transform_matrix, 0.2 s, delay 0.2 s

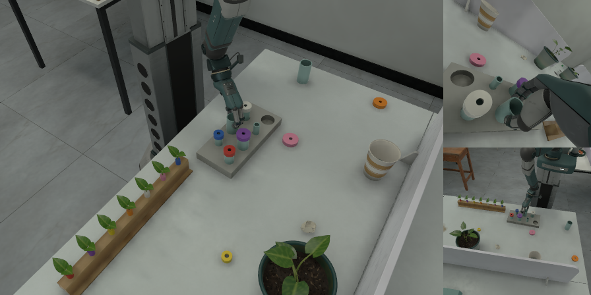R 352 -106 84, 0 0 -100, 92 -39 0, 36, tips 15 21 124, 24 71 125, 7 72 125. Base. Camera 918 -742 938, -45 46 -76, 72 70 0
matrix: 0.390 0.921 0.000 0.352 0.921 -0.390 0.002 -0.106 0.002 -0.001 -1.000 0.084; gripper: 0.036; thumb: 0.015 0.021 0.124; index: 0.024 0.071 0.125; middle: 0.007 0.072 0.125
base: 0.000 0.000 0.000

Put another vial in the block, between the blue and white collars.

gripper: 0.045; thumb: 0.015 0.016 0.124; index: 0.024 0.077 0.125; middle: 0.006 0.078 0.125
